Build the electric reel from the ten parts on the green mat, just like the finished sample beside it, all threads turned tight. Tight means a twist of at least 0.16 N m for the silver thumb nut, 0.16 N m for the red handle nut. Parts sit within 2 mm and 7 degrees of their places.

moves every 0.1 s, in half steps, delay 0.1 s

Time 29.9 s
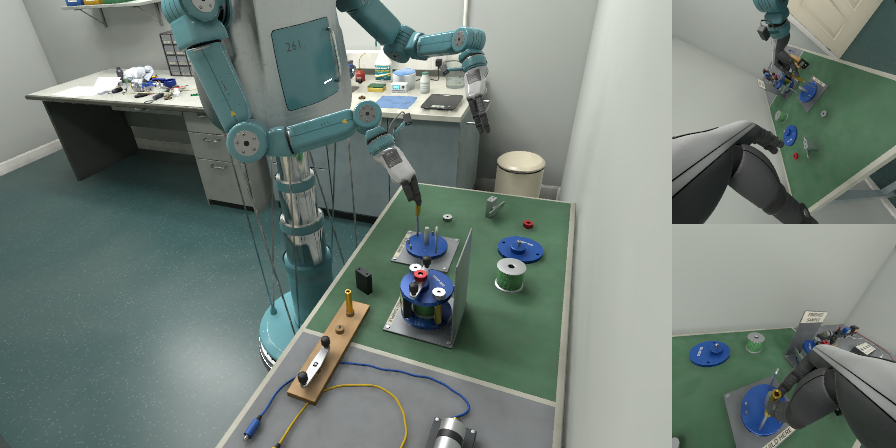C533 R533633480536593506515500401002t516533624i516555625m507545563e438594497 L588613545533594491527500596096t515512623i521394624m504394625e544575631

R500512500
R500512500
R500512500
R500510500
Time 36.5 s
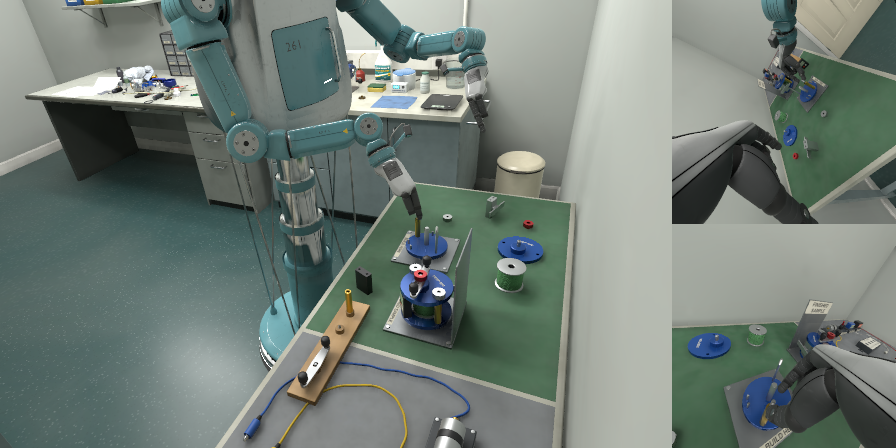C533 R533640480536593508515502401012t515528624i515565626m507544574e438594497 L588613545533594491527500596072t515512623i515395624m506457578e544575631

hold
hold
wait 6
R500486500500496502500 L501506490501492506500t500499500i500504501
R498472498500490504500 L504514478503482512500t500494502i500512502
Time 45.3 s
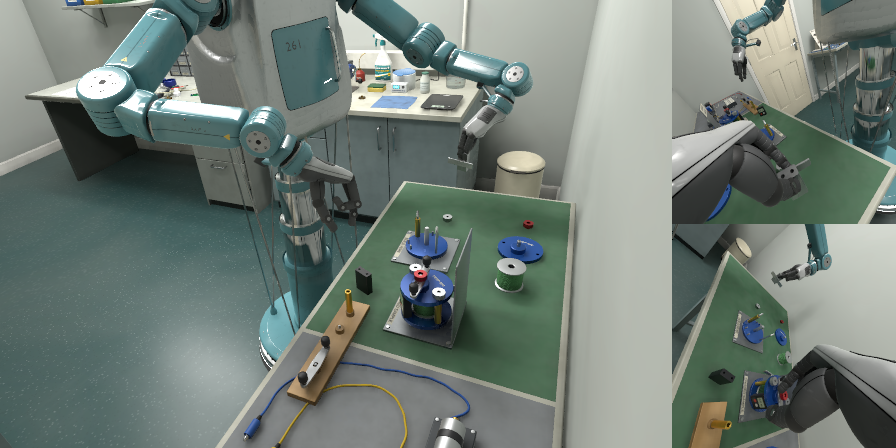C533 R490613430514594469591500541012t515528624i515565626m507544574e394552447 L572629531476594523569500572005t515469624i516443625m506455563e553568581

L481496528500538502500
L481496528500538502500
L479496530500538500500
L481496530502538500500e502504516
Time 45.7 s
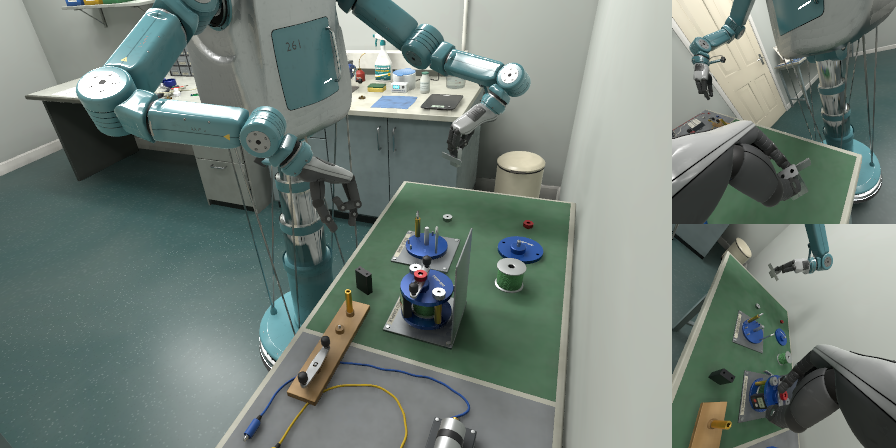C533 R490613430514594469591500541012t515528624i515565626m507544574e394552447 L568628537483594529587501550005t515469624i516443625m506455563e553569582

L483494528502538500500e510496517
L483494528500538500500e514492522
L481494528500538502500e514490522
L482496530500538502500e516488522
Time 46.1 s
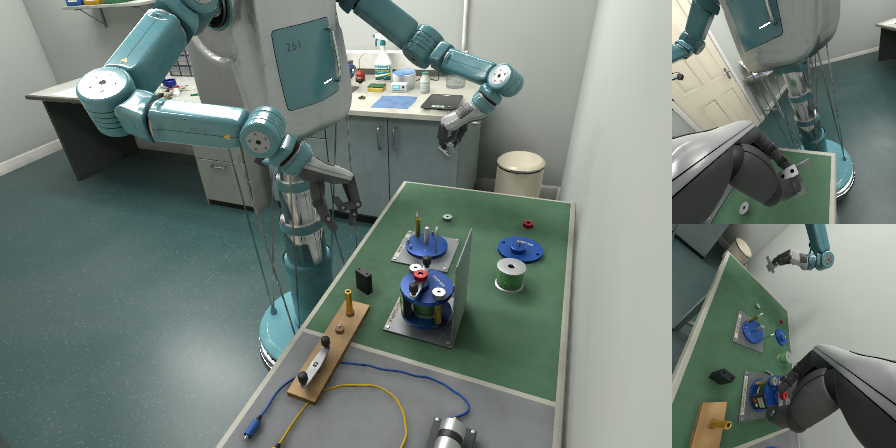C533 R490613430514594469591500541012t515528624i515565626m507544574e394552447 L564627543492594532597500523005t515469624i516443625m506455563e554569586

L484496532500538500500e520484522
L484494532500538500500e520480522
L484494530500538502500e520478520
L484494530500538502500e520478518
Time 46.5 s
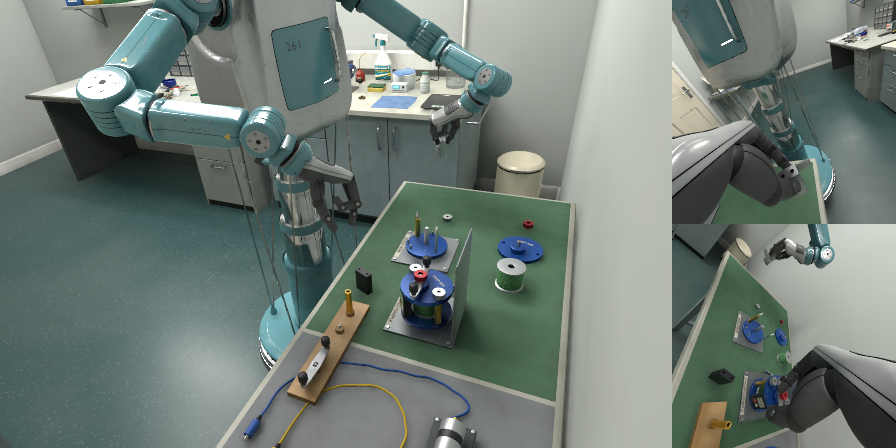C533 R490613430514594469591500541012t515528624i515565626m507544574e394552447 L561626550502594533600500495005t515468624i516443625m506455563e558566591

L486494533500538500500e520474516
L488494533500538500500e520470516
L490494533502538500500e519468512
L490494533502536502500e519468512
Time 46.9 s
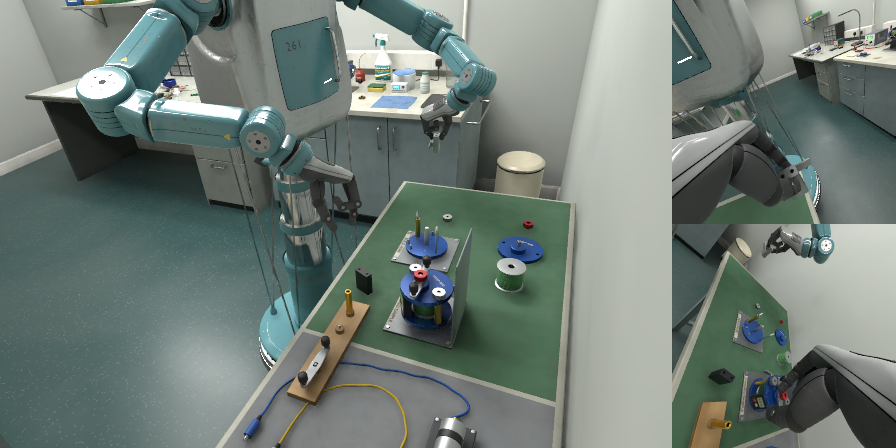C533 R490613430514594469591500541012t515528624i515565626m507544574e394552447 L559625557511594531594500467005t515468624i516443625m506455563e562561595

L492492533500538502500e519464510
L494492536500538500500e519462510
L496492534500538500500e517460508
L500492534500538500500e515468510
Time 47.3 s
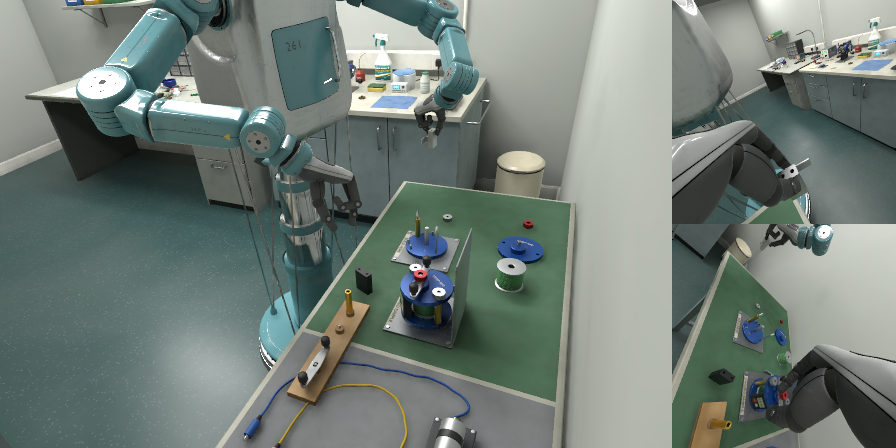C533 R490613430514594469591500541012t515528624i515565626m507544574e394552447 L557624564519594527581500442005t515468624i516443625m506455563e566553598

L504490535500538500500
L506490535502536502500e508478515
L511490531502538500500e509472509
L515492530500538500500e509474513
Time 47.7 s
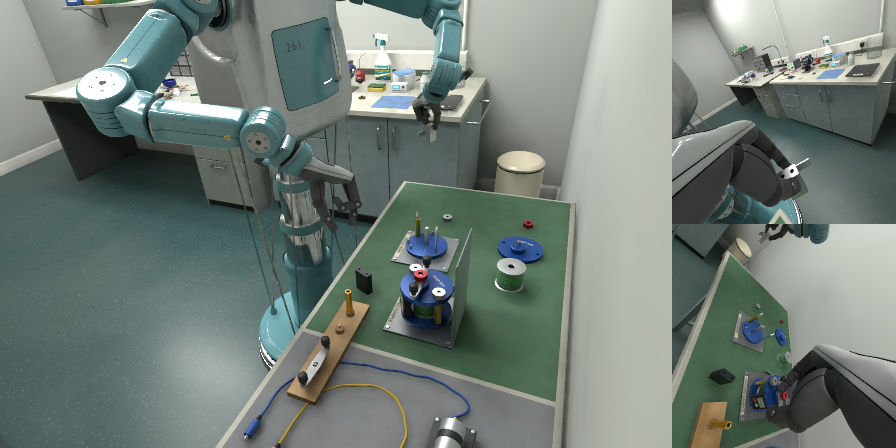C533 R490613430514594469591500541012t515528624i515565626m507544574e394552447 L558622571526594521562500421005t515468624i516443625m506455563e569547601

L517492528500538500500
L521492529500538500500
L521494529500538500500
L521494529502538500500
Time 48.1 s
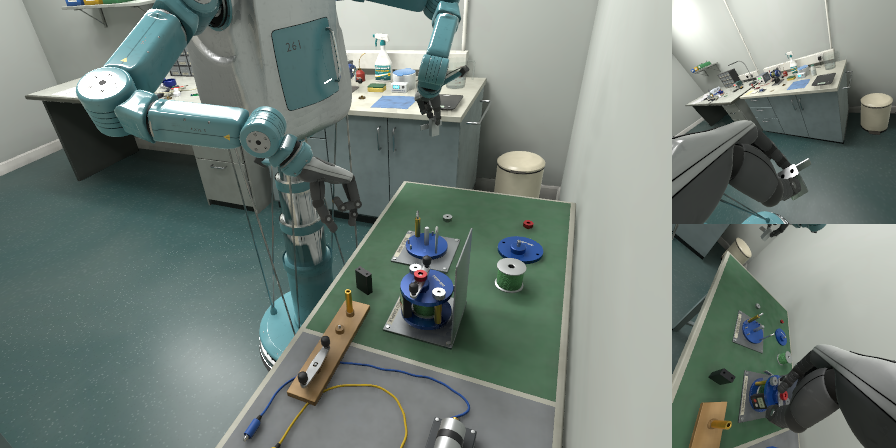C533 R490613430514594469591500541012t515528624i515565626m507544574e394552447 L562620577531594512537500407005t515468624i516443625m506455563e570543605

L521498529502538500500t503487496
L521502527500538500500
L519510526500538500500
L517516524500536500500
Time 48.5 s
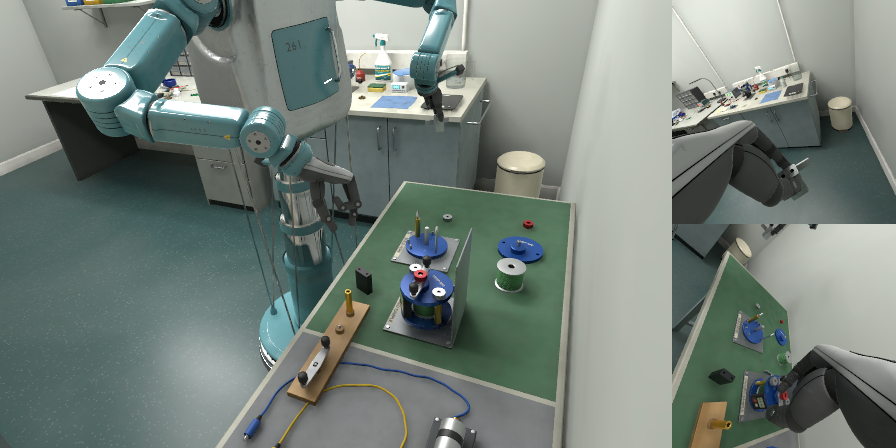C533 R490613430514594469591500541012t515528624i515565626m507544574e394552447 L566620583533594504509501400005t516468624i516443625m506455563e571540611

L510520515500532500500
L505520509500528500500
L502514504500516500500
L500504502500506500500
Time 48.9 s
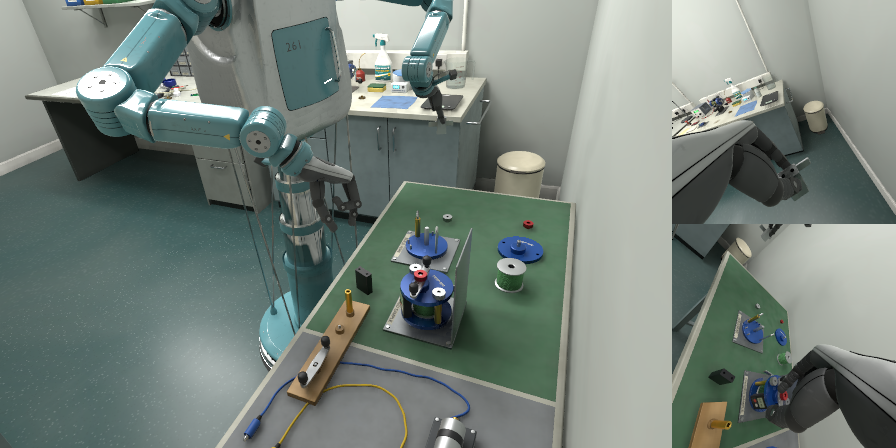C533 R490613430514594469591500541012t515528624i515565626m507544574e394552447 L569624586533594496485501401005t517468624i516443625m506455563e570540615

L500500500
hold
Lt500488496 B500499499
B503494490
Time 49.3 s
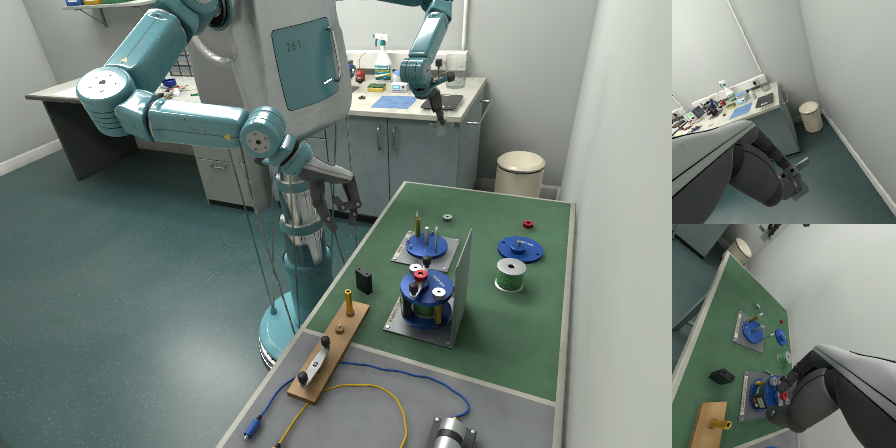C533 R490613430514594469591500541012t515528624i515565626m507544574e394552447 L569625586532594495482501402005t517468624i516443625m506455563e570540615

R500500500 B507484473
B510473456
B512465445
B514463441
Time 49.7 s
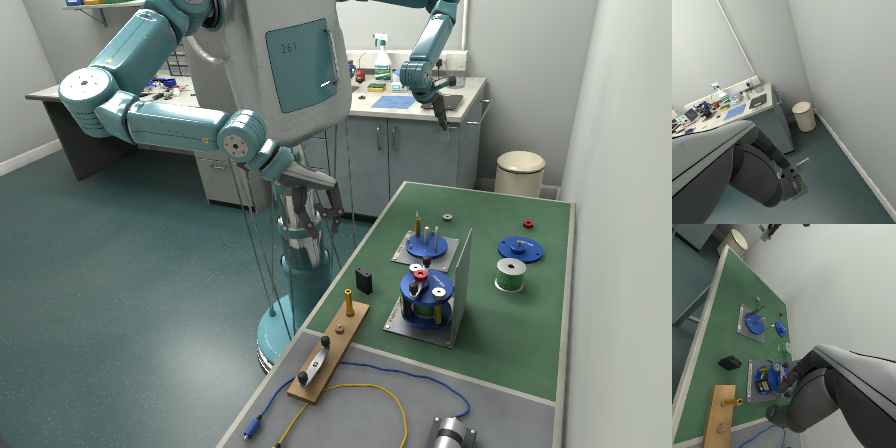C533 R478613422512594468594500534011t515528624i515565626m507544574e383552445 L568625571532594492475500403005t516468624i516443625m506455563e571540600

B513465445
B510472455
B506482471
B503493487
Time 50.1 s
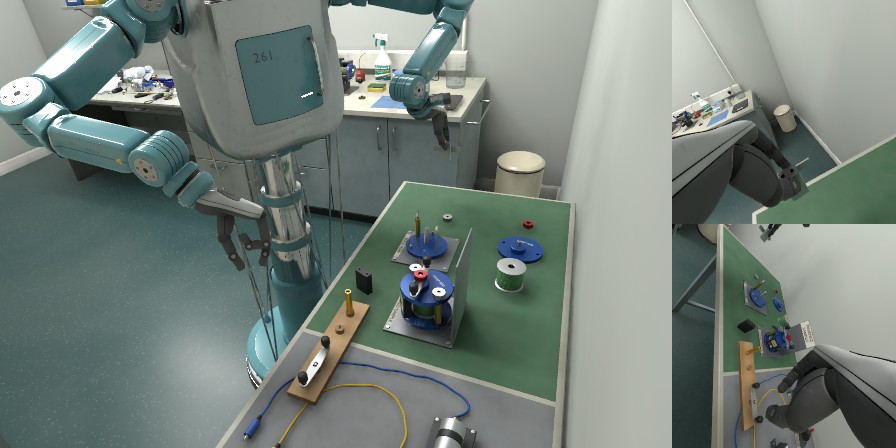C533 R448613404507594467598500518012t515528624i515565626m507544574e359552443 L561625536530594487459501409005t516468624i516443625m506455563e570540565

B505494487
B511487473
B517477456
B521469444
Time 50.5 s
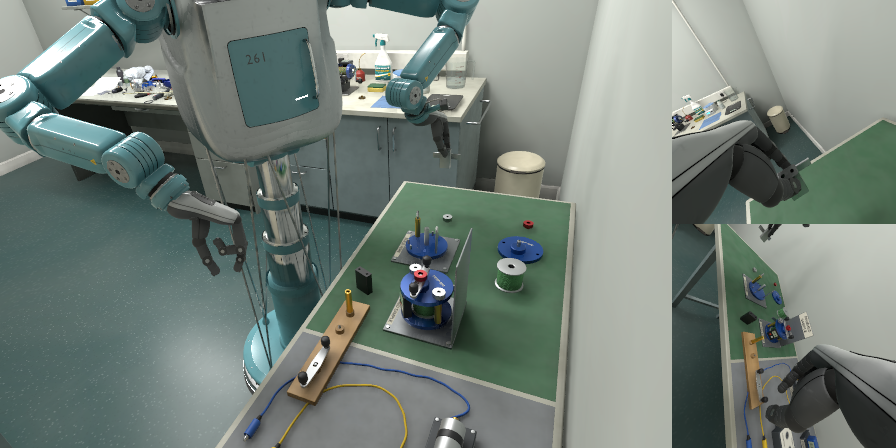C533 R438612401504594466599500512011t515528624i515565626m507544574e351552444 L560625526529594485454500411005t516468624i516443625m506455563e569540552

B522467440
B521470445
B517476456
B510485472
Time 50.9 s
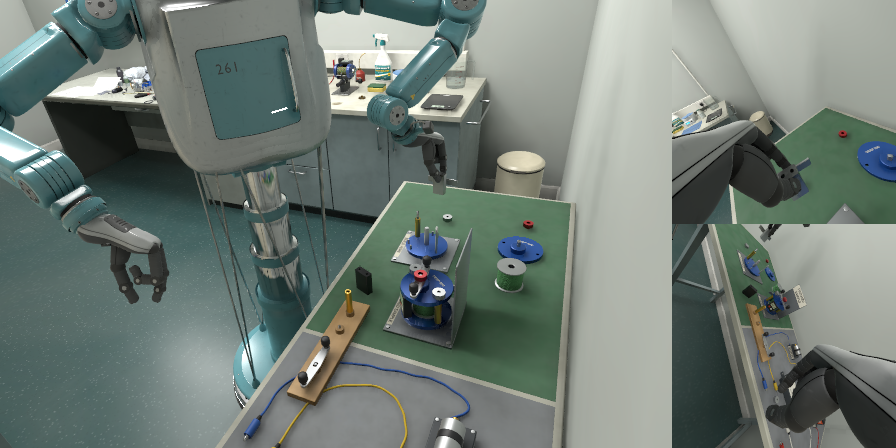C533 R407613387499594466600500495011t515528624i515565626m507544574e329552446 L548625489527594481439501421005t516468624i516443625m506455563e562540515

hold
hold
hold
hold
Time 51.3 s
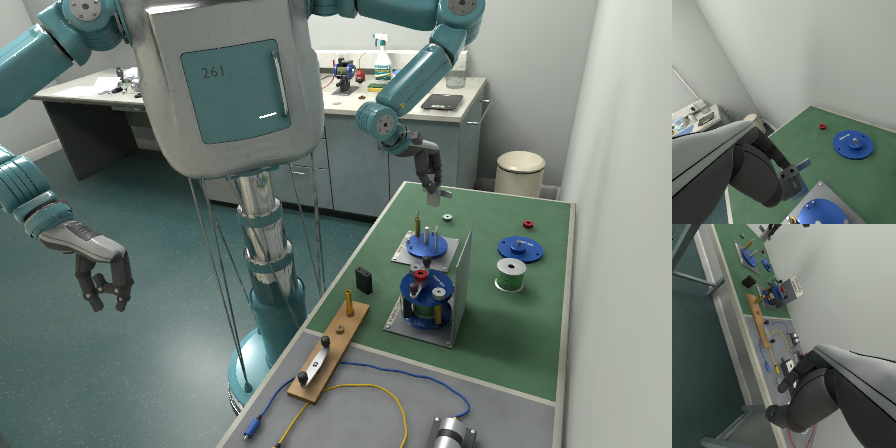C533 R397613385497594466600500490011t515528624i515565626m507544574e323552447 L543625480526594479435501424005t516468624i516443625m506455563e559540505

hold
hold
hold
hold
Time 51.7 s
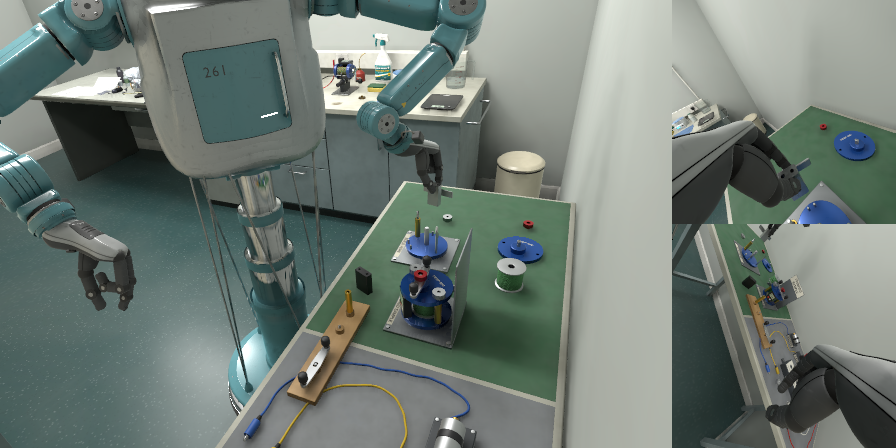C533 R398613385497594466600500490011t515528624i515565626m507544574e323552447 L544625480526594479435501424005t516468624i516443625m506455563e559540505

hold
hold
L500512500
L502526500
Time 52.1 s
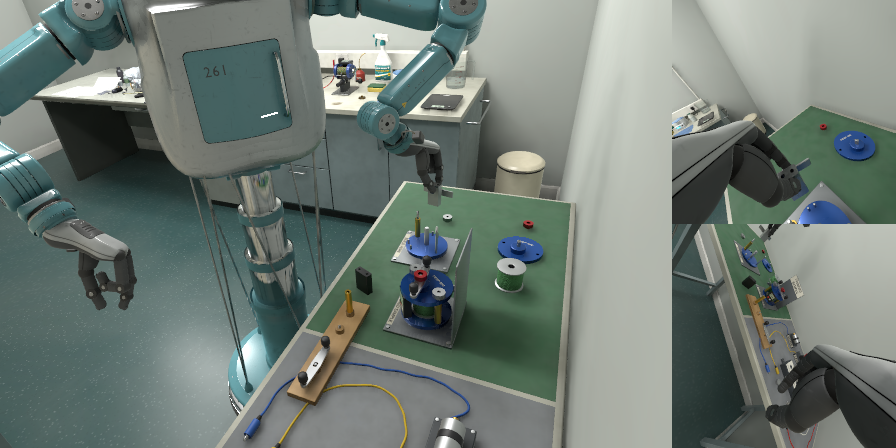C533 R398613385497594466600500490011t515528624i515565626m507544574e323552447 L544625480525594479435501424005t516468624i516443625m506455563e559540505

L502542500
L500552500
L500554500
L500550500498500500500
